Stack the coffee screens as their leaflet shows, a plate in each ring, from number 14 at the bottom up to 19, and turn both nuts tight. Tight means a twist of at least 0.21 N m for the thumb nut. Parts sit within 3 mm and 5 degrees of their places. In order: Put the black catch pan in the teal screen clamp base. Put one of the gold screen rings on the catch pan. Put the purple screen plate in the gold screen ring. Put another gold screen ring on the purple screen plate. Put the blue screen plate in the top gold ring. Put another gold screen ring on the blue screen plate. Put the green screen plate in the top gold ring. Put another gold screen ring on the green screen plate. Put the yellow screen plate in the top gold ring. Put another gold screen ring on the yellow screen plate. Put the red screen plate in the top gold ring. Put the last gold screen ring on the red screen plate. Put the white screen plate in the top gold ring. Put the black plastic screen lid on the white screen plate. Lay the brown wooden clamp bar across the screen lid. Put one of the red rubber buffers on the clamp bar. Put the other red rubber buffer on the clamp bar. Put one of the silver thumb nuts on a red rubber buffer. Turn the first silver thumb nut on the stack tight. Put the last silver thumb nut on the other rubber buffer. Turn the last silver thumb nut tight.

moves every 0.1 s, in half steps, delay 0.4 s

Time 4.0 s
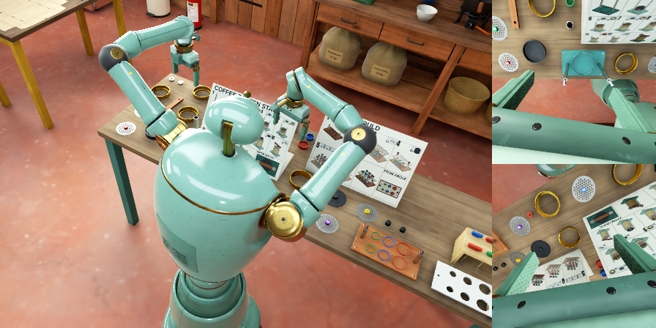C547 R557733508500600500426500567110e596684448 L458728572500600500574500433110e408675519

hold
L498500499
L497502498500498497500
L495508496497498495500
R498498499 L492514494496496492500e478524503
L491522493494496488500e469536504
L491530488491494485500e465546506
L496536486491494483500e464556507
L505540484488498480500e464564513
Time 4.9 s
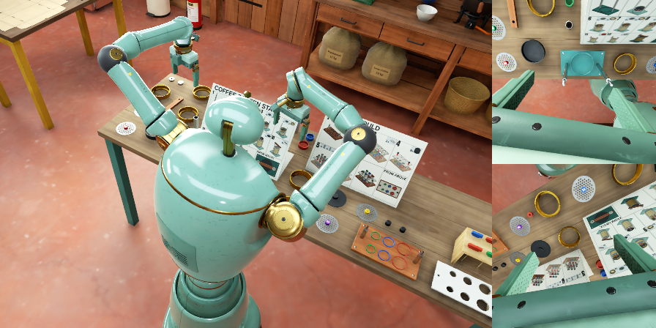C547 R557733508500600500426500567110e596684448 L457728572501600499575499433110e407676519

L518544481486500479500e468574518
L530546478485502478500e475580526
L545548472485506478500e484588533
L560542469485512478500e496586540
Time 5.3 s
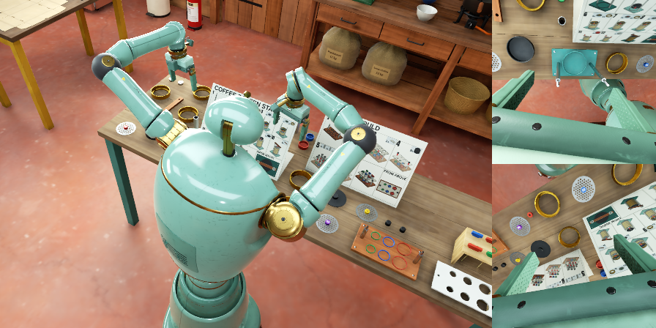C547 R556733508499600500426500567110e596684448 L455735570512599494576486437110e400685520

L575536463485518480500e512586550
L588528457488522483500e527578557
R501500498 L595520450491528485500e540568562
L596506446494530488500e554552563
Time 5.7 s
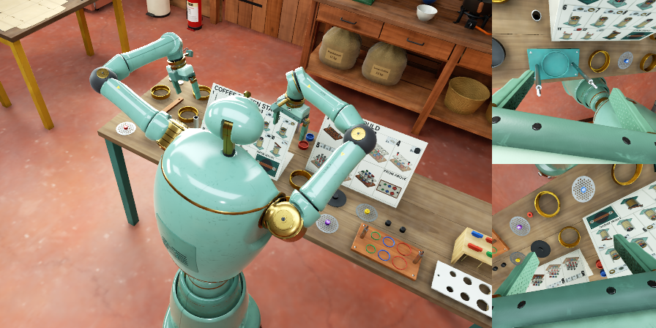C547 R556733508499600500426500567110e596683448 L460743566527595484573469438110e394702525

L593498441499532492500e566538565
L589492435504536495500e576526565
L581486434508536499500e581498559
L571482436515534504500e584476551
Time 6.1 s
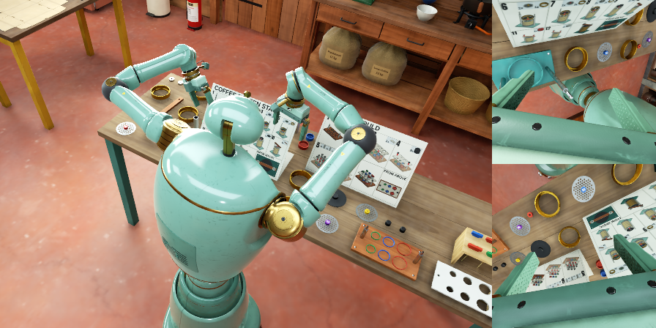C547 R556733508500600500426500567110e596683448 L477751558537588471558454433110e399719537

L558482439519532508500e582458542
L545484444522530507500e578452531
L532486449525526510500e571444523
L525488459527522511500e565438511
